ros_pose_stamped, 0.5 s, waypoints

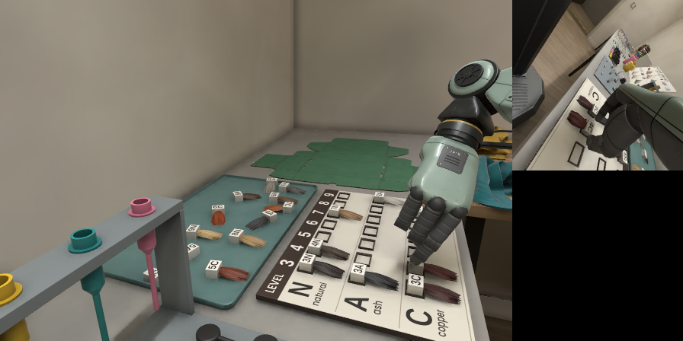R 359 117 855, 24 18 -95, -65 76 -1, 18, tips 19 30 148, 20 83 150, 8 53 84, -13 48 77. Base. Camera -7 514 1149, 89 -32 -32, -35 -94 -3
pose: {position: {x: 0.3591, y: 0.1167, z: 0.8548}, orientation: {x: -0.344, y: 0.927, z: 0.046, w: 0.145}}
gripper: {position: 0.0184}
thumb: {thumb_x: 0.0191, thumb_y: 0.0302, thumb_z: 0.1481}
index: {index_x: 0.0200, index_y: 0.0829, index_z: 0.1501}
middle: {middle_x: 0.0082, middle_y: 0.0526, middle_z: 0.0839}
ring: {ring_x: -0.0135, ring_y: 0.0479, ring_z: 0.0769}
base: {forward: 0.0000, left: 0.0000, turn_left: 0.000}

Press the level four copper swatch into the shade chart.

pose: {position: {x: 0.3707, y: 0.0949, z: 0.8336}, orientation: {x: -0.348, y: 0.923, z: 0.015, w: 0.160}}
gripper: {position: 0.0176}
thumb: {thumb_x: 0.0192, thumb_y: 0.0299, thumb_z: 0.1481}
index: {index_x: 0.0200, index_y: 0.0827, index_z: 0.1500}
middle: {middle_x: 0.0082, middle_y: 0.0525, middle_z: 0.0887}
ring: {ring_x: -0.0135, ring_y: 0.0482, ring_z: 0.0787}
